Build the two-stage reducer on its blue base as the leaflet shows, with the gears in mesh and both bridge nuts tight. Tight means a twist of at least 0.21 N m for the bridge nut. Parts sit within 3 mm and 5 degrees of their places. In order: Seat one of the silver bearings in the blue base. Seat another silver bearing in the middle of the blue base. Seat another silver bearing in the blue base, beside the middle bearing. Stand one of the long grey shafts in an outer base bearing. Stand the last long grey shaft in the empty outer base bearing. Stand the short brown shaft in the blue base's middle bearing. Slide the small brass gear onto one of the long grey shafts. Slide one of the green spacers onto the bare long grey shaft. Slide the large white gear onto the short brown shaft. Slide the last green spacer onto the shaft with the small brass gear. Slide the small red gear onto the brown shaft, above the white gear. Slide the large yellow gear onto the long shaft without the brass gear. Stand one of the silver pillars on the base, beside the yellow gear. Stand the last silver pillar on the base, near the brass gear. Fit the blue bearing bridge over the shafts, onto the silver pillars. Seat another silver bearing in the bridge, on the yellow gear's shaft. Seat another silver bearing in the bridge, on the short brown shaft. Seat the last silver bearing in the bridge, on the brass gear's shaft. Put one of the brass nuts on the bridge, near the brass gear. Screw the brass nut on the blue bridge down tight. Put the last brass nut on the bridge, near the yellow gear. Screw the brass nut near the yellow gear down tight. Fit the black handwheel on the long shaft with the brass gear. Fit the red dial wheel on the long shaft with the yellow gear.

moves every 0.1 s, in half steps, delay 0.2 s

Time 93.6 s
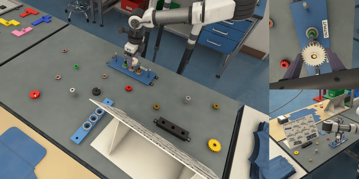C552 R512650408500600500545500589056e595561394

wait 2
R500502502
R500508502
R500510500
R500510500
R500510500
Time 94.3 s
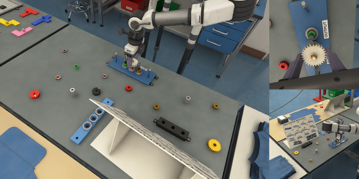C552 R512652409500600500545500589056e595562394

R500510500
R500508500
R500508500
R500510500
R500512500
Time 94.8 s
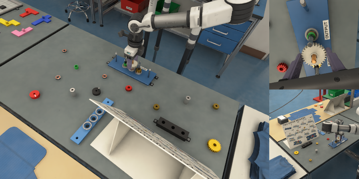C552 R512654409500600500545500589056e595564393

R500512500
R500512500
R500512500
R500510500
R500510500
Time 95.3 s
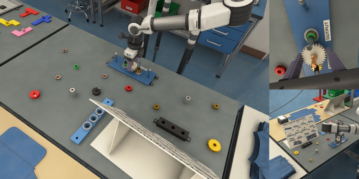C552 R512657409500600500545500589056e594566392

R500510500
R500508500
hold
hold
R500500500
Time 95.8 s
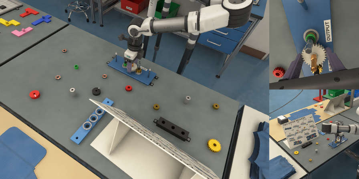C552 R512659409500600499545500589056e594567392

hold
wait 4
R500500500500500500512
hold
hold
hold
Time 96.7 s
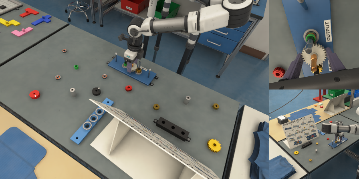C552 R512659409500600500545500589056e594567392

R500488500
R500466500
R496436499
R489406498
R473396498500500500476
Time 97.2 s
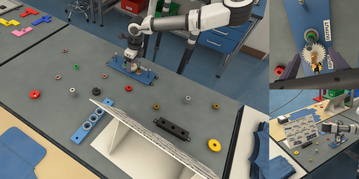C552 R512656409500600500545500589068e594565393

R449402499
R420428498
R392466496502500500500
R380502496
R380524496
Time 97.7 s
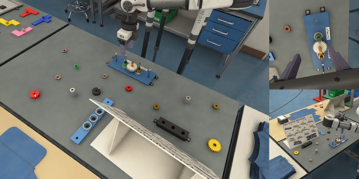C552 R501632408500600499545500589062e587552393

R382536496
R387544497
R388552497
R388556497
R393558498
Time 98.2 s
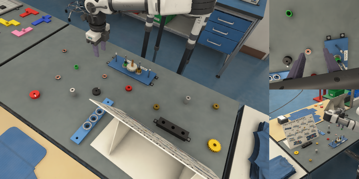C552 R469638407501600501545499589044e554558386

R397560497
R419558496
R454552498
R483538498
R498518498
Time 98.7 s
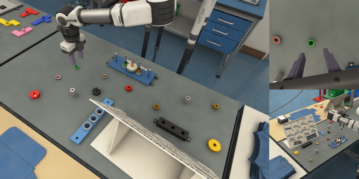C552 R442653406501600501545499589044e527571390

hold
R500502500500500500500
hold
hold
R498512502500500500488
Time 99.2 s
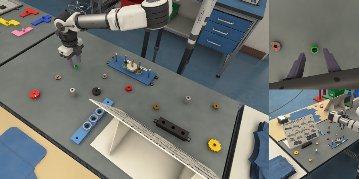C552 R440658406500600500545500589044e525574391

R497524505
R499530504
R500526502
R500516500
R500508500
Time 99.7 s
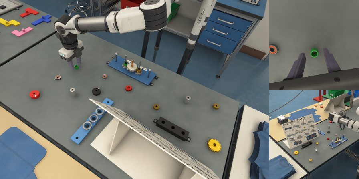C552 R439662407500600500545500589037e524576391

hold
hold
R500500500500500500468
hold
hold
hold
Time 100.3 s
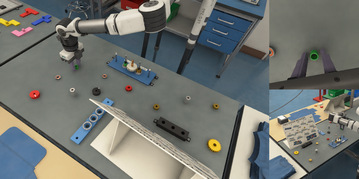C552 R439664407500600500545500589032e523577391

hold
hold
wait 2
R504476499
R516454498
R551444497500502500500
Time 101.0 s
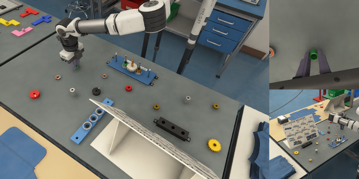C552 R439664407500600500545500589018e523577391

R585446497
R607450494500502500500
R614454495
R616456494502504500500
R616460494
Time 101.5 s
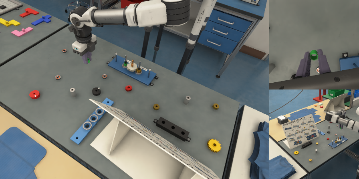C552 R459650406499600499547501588018e540567387

R618464496502504498500e621474507
R620470495e623474517
R621478493500502500500
R623486492500502500500
R620494495
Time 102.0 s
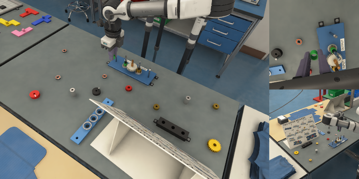C552 R491640405500600500549500587018e573557388

R614500495500502498500
R585506495
R553510498
R524510499502502500500
hold
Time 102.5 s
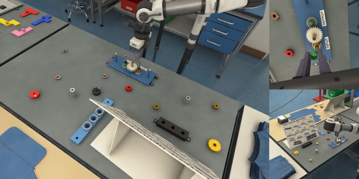C552 R518639403500600500551500586018e603553400

R500500500
hold
hold
R498502500
R498508502
R498524502
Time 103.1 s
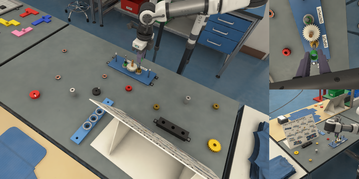C552 R520640403500600500551500586018e606554402

R500538500
R502544500
R500538500
R500522500
R500508500498500498500
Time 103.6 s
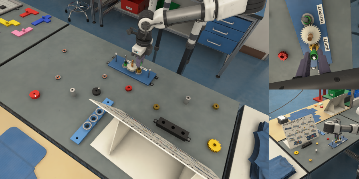C552 R520648404500600501551500586018e605557400

hold
R500500500500500500500
hold
hold
hold
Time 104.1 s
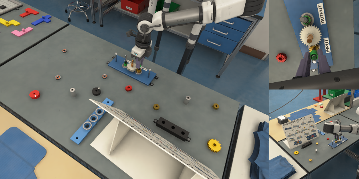C552 R520651404500600500551500586018e604559399

R500504500
R500508500
R500510500
R500508500
R500508500
R500510500
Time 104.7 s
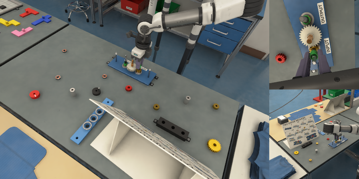C552 R520652404500600500551500586018e604560399

R500510500
R500510500
R500510500
R500510500
hold
